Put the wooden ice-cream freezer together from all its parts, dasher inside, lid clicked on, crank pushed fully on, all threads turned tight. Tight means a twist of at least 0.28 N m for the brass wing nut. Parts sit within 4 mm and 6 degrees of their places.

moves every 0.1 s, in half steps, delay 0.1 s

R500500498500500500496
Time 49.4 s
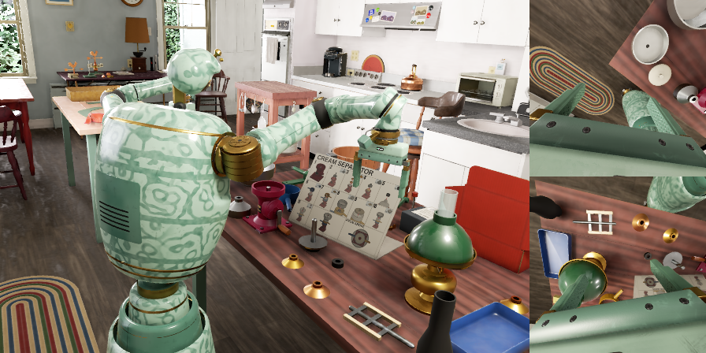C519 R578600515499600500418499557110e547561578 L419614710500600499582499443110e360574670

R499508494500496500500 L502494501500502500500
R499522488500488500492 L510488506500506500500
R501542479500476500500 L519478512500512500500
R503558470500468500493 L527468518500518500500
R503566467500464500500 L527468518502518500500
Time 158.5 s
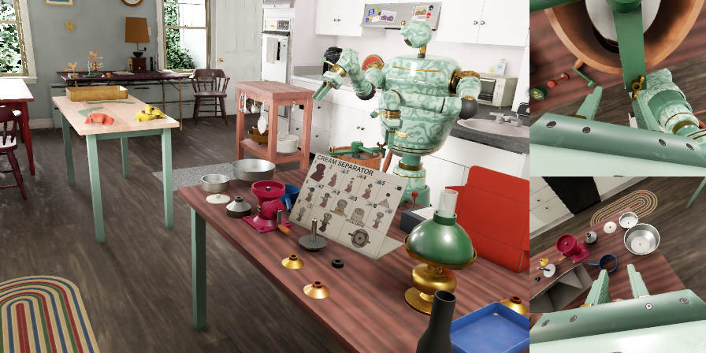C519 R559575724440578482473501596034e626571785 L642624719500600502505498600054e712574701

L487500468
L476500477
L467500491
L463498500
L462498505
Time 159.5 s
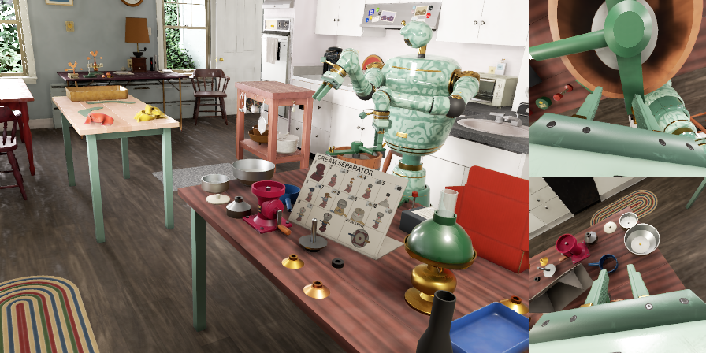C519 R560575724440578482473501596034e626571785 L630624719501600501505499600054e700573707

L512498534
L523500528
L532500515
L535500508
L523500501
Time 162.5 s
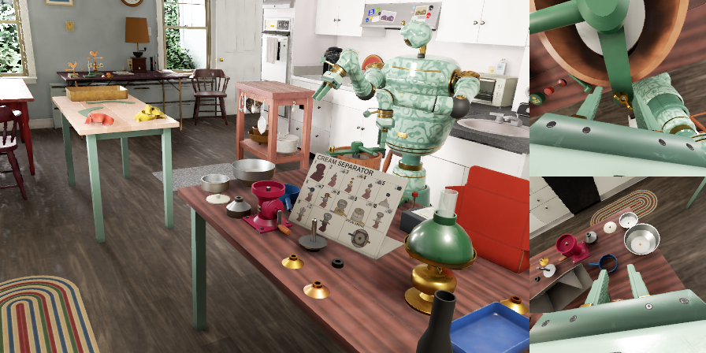C519 R559575724440578482473501596034e626571785 L638624724500600500505500600054e707573703

L531498483
L520500473
L510500465
L500500463
L488498466
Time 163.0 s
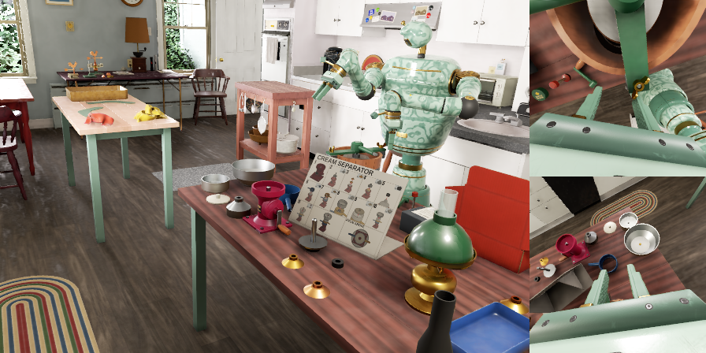C519 R559575724440578482473501596034e626571785 L642625717500600501506499600054e713573701

L475498473e479506509
L466498487
L463500498
L460498505
L463498510
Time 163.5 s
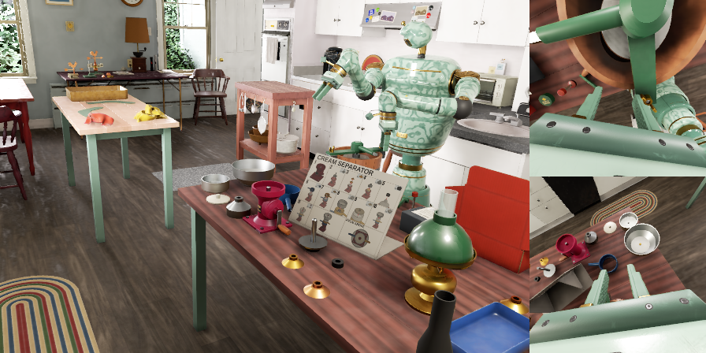C519 R560575724440578482473501596034e626571785 L634625714501600501506499600054e705574704

L472498521
L481498531
L492498537
L503500538
L516500533
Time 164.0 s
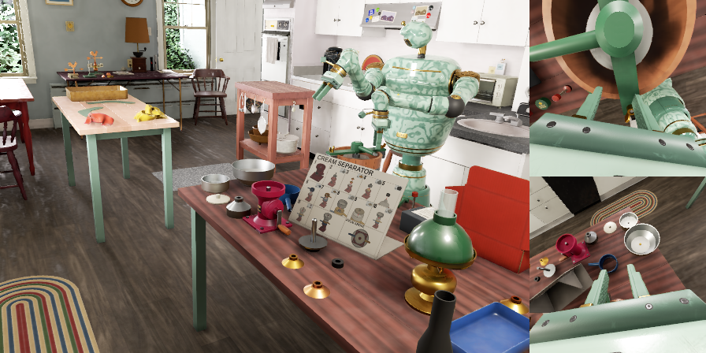C519 R559575724440578482473501596034e626571785 L630624721500600500506500600054e700573707

L527500527
L536500514
L540500503
L540500497
L537500491
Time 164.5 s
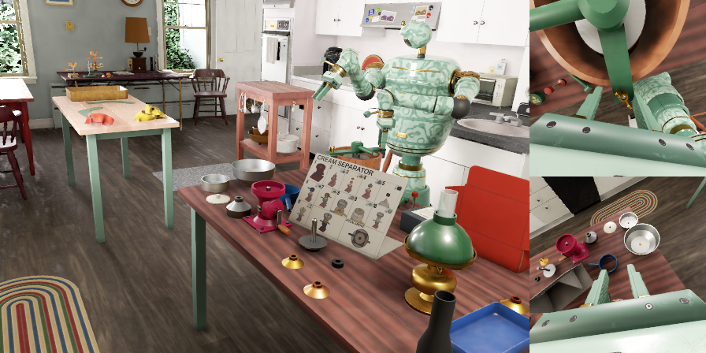C519 R559575724440578482473501596034e626571785 L638625724500600500506500600054e707573703

L528500481
L518500469
L506498464
L498498464
L487498468
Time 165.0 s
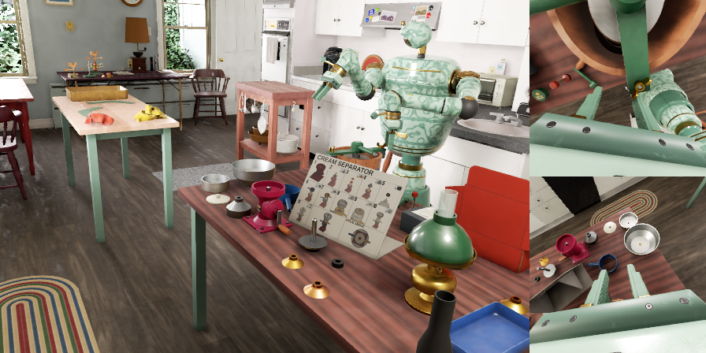C519 R559575724440578482473501596034e626571785 L642625717500600501506499600054e712573701

L474498475e478506511
L465498490
L461500501
L461500507
L461500509
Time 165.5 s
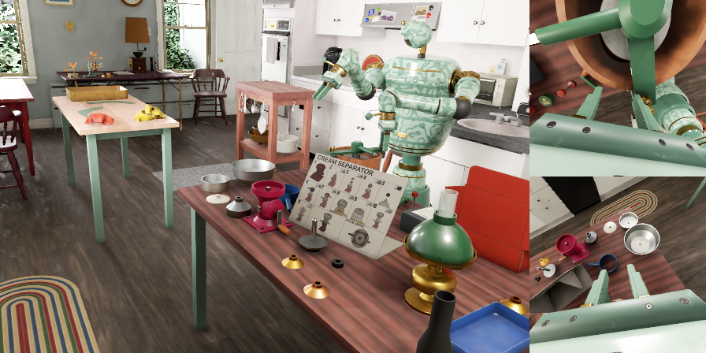C519 R560575724440578482473501596034e626571785 L633625714501600501506499600054e704574705

L463500510
L469498515
L487500548
L509502576
L536502559
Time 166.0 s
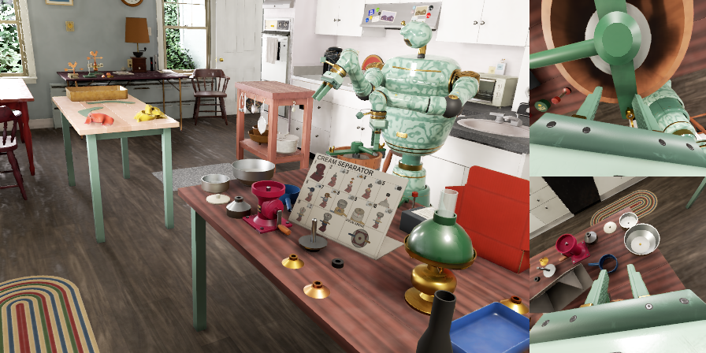C519 R559575724440578482473501596034e626571785 L628625724500600500506500600054e698574708

L552500523
L544502504
L525500500
L509500502
hold
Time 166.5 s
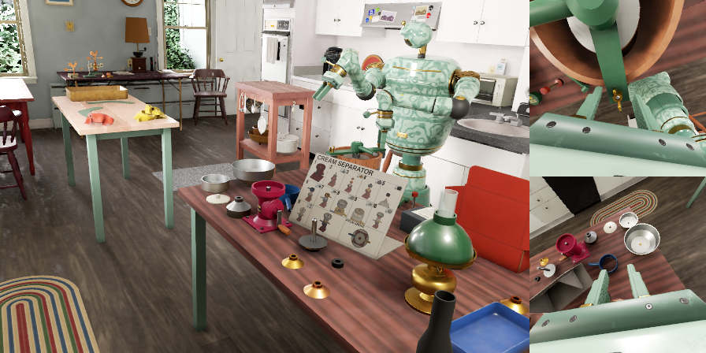C519 R559575724440578482473501596034e626571785 L636625727500600500505500600054e705574705

hold
hold
hold
hold
L500500500498506500500
L501502498498510500460
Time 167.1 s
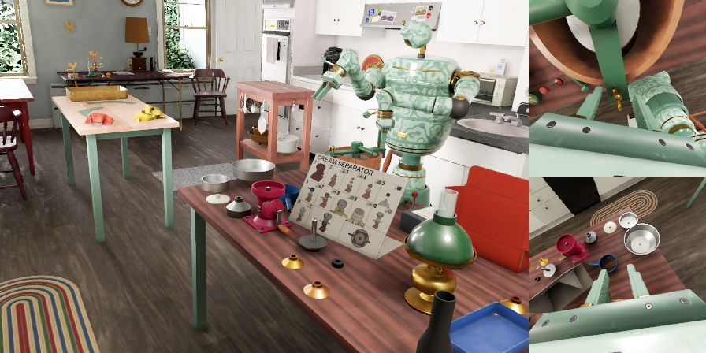C519 R559575724440578482473501596034e626571785 L636626727500600500506500600054e705574705

L502502500500508500460
L500500500500502500461
L500500500
hold
hold
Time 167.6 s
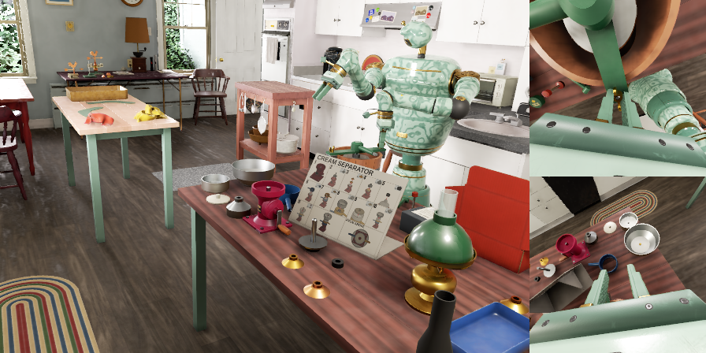C519 R559575724440578482473501596034e626571785 L637626727500600500510500599015e705575705

L500500500498508500500
L500500500500540500500
L500500500500576498500e500524508
L500500500498594499500
L500500500500598498500
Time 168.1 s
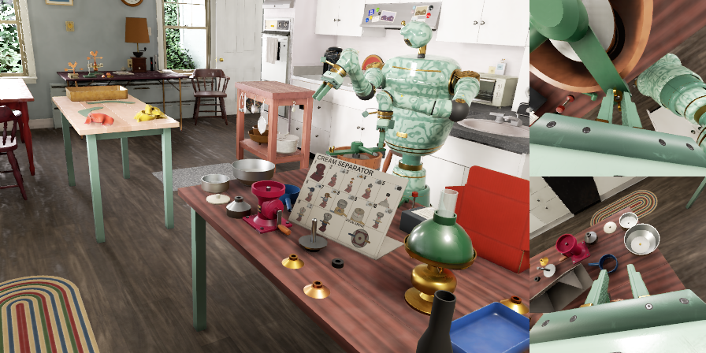C519 R559575724440578482473501596034e626571785 L637626727500600500555500584015e705578706

L500500500500596498500
L500500500498596499500
L500500500498596499500e496526511
L500500500500596498500
L500500500500598498500
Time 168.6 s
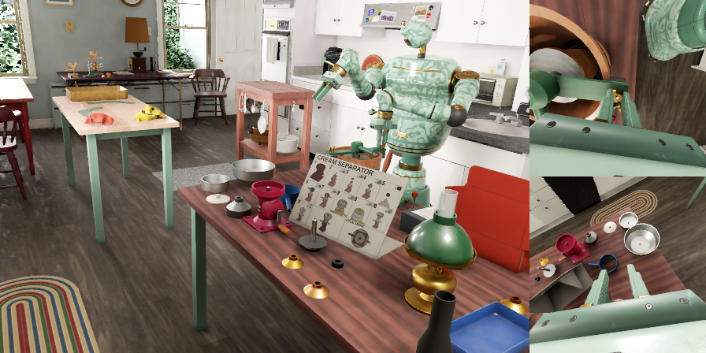C519 R559575724440578482473501596034e626571785 L637626727500600500600500509015e705584708

L498500500500592498500
L498500500498556499500
L498500500498522500500
hold
hold
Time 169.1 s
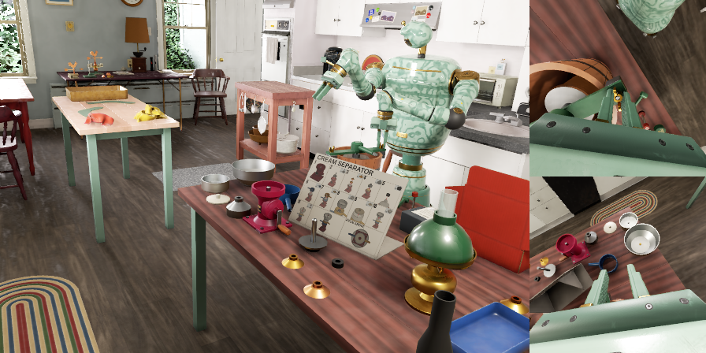C519 R560575724440578482473501596034e626571785 L637626727500600500595500467015e705587709

hold
L498500500498502500525
hold
L498500500500502500500
hold
L502490501e498500500
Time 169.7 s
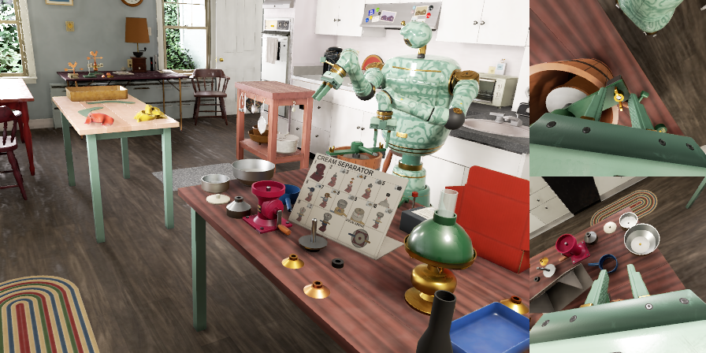C519 R559575724440578482473501596034e626571785 L636626727500600500594500466040e704587710

L502474501
L500460502500494500500
L500452502504484499500
L502456501506474499500
L504464499508466498500
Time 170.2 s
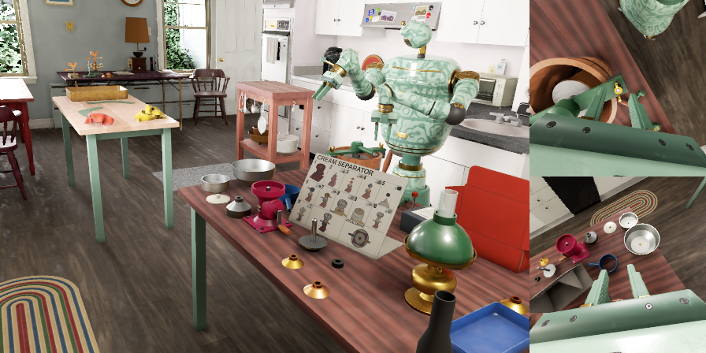C519 R559575724440578482473501596034e626571785 L637616727500600502597500477040e703579707

L505474497510464498500
L505480497510462500500
L507490496508462500500
L508496492508462500500e519502492
L510502490511464502500
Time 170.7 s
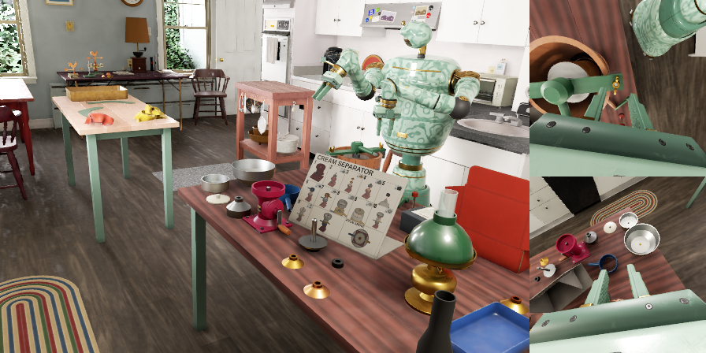C519 R559575724440578482473501596034e626571785 L638612725499599510599500512040e707574704

L511510487509464502500
L513516485509462504500
L514522482509462504500
L514524480509464504500
L514526480507464504500
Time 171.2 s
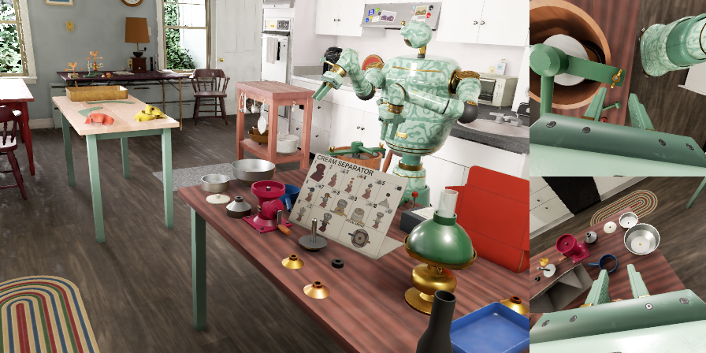C519 R559575724440578482473501596034e626571785 L641617721491598517589500545040e715579701

L514528480507462504500
L514526480508462506500
L514526480508462506500
L513526478506462507500
L513526478506464507500e540528505
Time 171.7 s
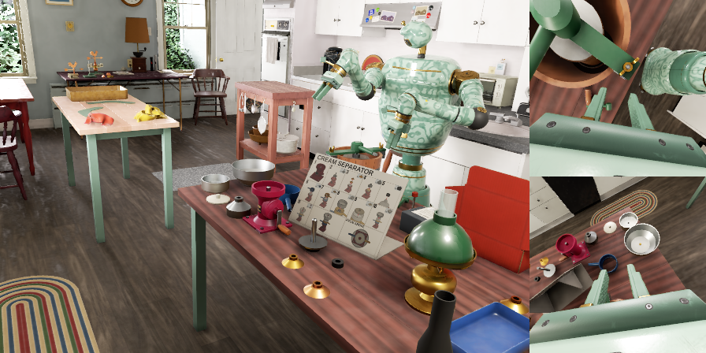C519 R559575724440578482473501596034e626571785 L645624715480596518568500574040e726585700

L513526478506464507500
L513528478506462509500
L513528476504462509500
L513526476504462507500
L513526478504462507500
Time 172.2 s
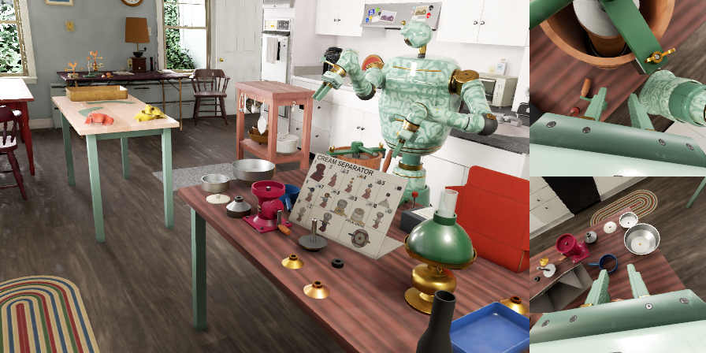C519 R559575724440578482473501596034e626571785 L648632709467593513538500593040e737591702

L515526478502462510500
L515526476500464510500
L515526474502462510500
L513526476502462510500
L513526476500462510500
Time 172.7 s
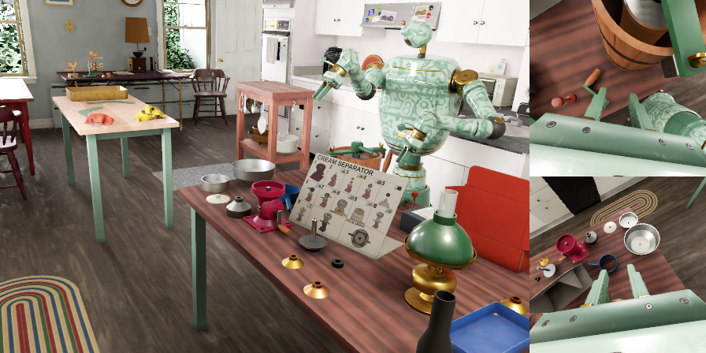C519 R559575724440578482473501596034e626571785 L652639702456590502503500600040e748595705

L515526476498464509500
L515528476498464509500
L513528476498462509500
L512528479498462509500
L510530481496462509500
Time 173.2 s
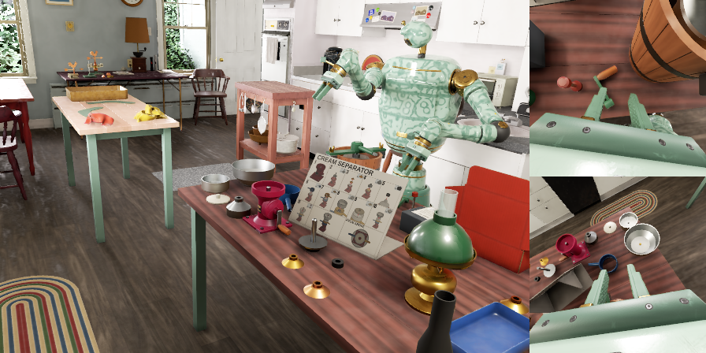C519 R559575724440578482473501596034e626571785 L656647695452586484469500595040e754600709

L510530483496462509500
L509530486494462510500
L507532486494462510500
L507532488494462508500
L508532490494462508500
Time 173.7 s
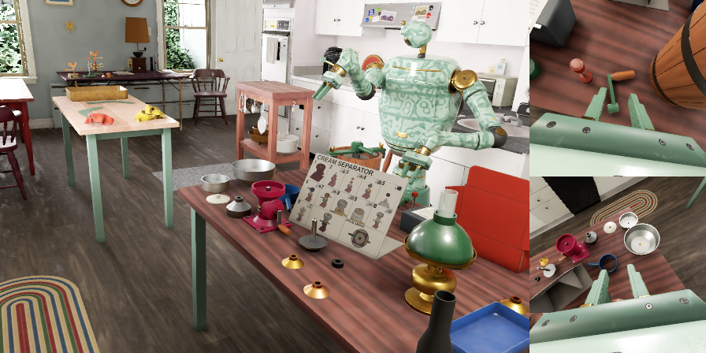C519 R559575724440578482473501596034e626571785 L658656691454581463437500578040e755608715

L506534490493462506500
L504532493493466506500
L503530495493468506500
L503522497495476503500
hold
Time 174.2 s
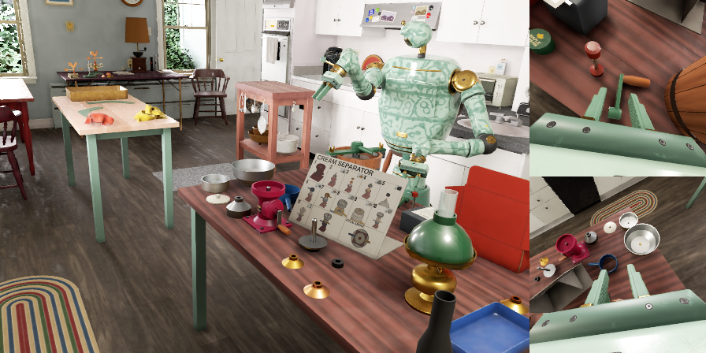C519 R559575724440578482473501596034e626571785 L659664689464577447417500556040e750617724

hold
hold
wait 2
L497512503
L493528504500500500496
L489542505500502500500
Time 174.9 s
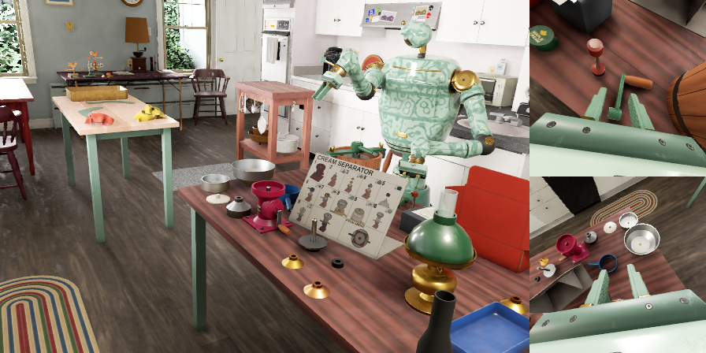C519 R560575724440578482473501596034e626571785 L659666689465577446417500555040e749618725

L491546504500502500494
L496540501
L499530502
L500516502
hold
